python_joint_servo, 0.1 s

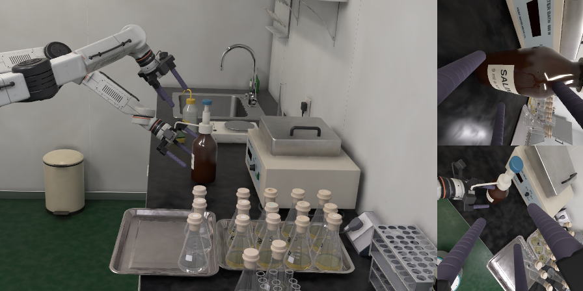R joints 105 -15 92 38 54 83 105, 801 228 1158, 57 18 -80, 76 24 60, 87. L joints 101 43 42 68 47 -9 -20, 887 354 898, 80 -32 -50, 47 -18 86, 116. Torso joints 735. Camera 759 -1649 1643, 10 94 -33, 99 -9 5
right.servo_j([1.832, -0.265, 1.603, 0.667, 0.945, 1.453, 1.830])
right.gripper.move(0.087)
left.servo_j([1.769, 0.755, 0.729, 1.187, 0.818, -0.155, -0.356])
left.gripper.move(0.116)
torso.move(0.735)

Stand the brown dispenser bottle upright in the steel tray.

left.servo_j([1.751, 0.730, 0.738, 1.151, 0.821, -0.160, -0.352])
left.gripper.move(0.084)
